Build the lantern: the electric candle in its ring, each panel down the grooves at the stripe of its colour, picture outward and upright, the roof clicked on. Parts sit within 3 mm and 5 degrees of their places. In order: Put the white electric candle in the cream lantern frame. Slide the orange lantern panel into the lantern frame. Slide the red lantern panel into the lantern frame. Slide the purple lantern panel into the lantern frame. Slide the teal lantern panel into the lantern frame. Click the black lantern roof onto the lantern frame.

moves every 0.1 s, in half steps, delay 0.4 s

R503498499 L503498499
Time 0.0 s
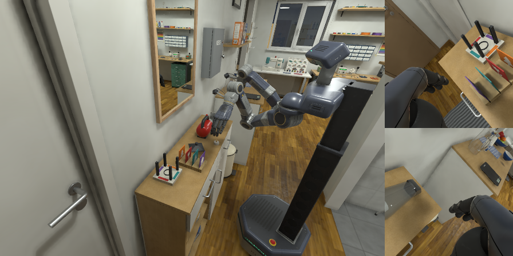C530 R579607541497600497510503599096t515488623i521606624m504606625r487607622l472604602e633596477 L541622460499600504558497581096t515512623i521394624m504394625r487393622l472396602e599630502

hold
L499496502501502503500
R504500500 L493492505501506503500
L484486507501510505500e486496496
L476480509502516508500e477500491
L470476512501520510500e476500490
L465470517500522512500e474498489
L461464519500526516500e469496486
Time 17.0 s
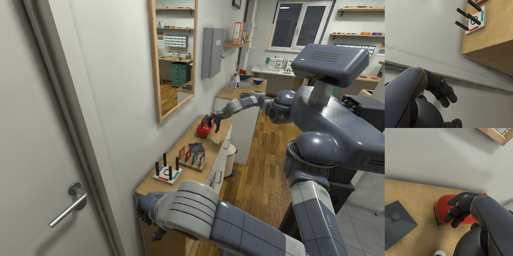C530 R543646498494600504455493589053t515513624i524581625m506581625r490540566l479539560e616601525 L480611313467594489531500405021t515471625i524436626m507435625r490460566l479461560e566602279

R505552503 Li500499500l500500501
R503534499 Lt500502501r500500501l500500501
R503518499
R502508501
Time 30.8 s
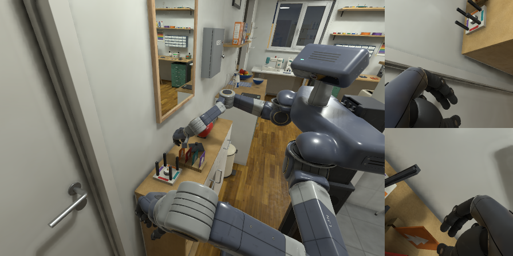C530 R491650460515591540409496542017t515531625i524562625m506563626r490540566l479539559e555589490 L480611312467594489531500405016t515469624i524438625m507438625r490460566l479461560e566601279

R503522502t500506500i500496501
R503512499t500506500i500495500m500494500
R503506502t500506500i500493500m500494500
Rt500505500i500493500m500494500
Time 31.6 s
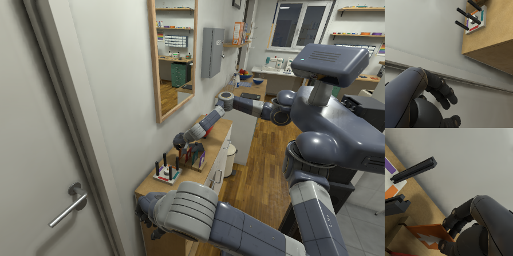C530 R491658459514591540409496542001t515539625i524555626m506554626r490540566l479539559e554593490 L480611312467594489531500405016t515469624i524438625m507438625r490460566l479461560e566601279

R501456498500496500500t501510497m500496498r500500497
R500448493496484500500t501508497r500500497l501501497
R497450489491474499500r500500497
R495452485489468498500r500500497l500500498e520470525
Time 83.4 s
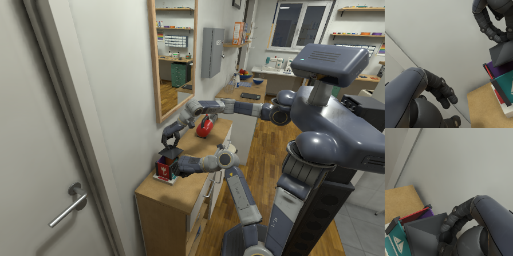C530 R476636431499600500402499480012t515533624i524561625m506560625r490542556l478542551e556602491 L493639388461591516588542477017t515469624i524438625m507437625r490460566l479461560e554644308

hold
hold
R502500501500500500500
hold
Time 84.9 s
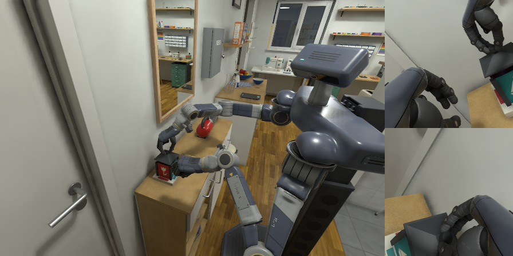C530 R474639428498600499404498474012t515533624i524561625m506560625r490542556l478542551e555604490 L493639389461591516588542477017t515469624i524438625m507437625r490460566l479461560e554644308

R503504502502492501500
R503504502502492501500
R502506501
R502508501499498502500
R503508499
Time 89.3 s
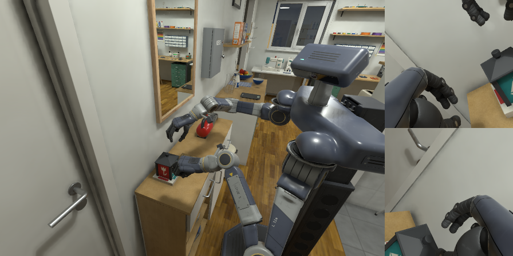C530 R485622430472596496410472468032t515523624i524570625m506570625r490540566l479539559e566604503 L493639389461591516588542477017t515469624i524438625m507437625r490460566l479461560e554644308

hold
hold
hold
hold
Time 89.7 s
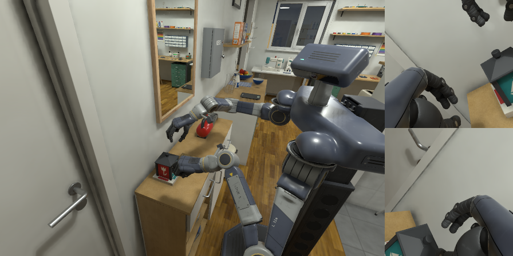C530 R485622430472596496410472468032t515523624i524570625m506570625r490540566l479539559e566604503 L493639389461591516588542477017t515469624i524438625m507437625r490460566l479461560e554644308

hold
hold
hold
hold
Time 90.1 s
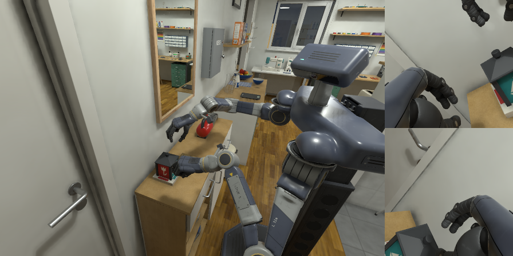C530 R485622430472596496410472468032t515523624i524570625m506570625r490540566l479539559e566604503 L493639389461591516588542477017t515469624i524438625m507437625r490460566l479461560e554644308

done
